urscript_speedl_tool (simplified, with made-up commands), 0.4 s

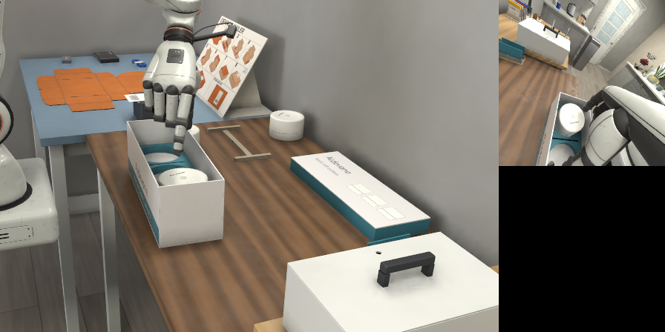R -124 458 1195, 0 100 0, -4 0 -100, 84, tips 21 -5 177, 22 139 178, 9 62 105, -14 57 94, -30 56 85. Base. Camera 655, 2 41 91, 100 -5 0

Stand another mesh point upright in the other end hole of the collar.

speedl(in_tool([-0.026, -0.224, 0.001, 0.01, 0.00, -1.13]), a=5)
rq_move(98)
set_thumb([0.000, 0.000, 0.000])
set_index([0.000, 0.000, 0.000])
set_middle([0.000, 0.000, 0.000])
set_ring([0.000, 0.000, 0.000])
set_little([0.000, 0.000, 0.000])
set_base([0.000, 0.000, 0.000])
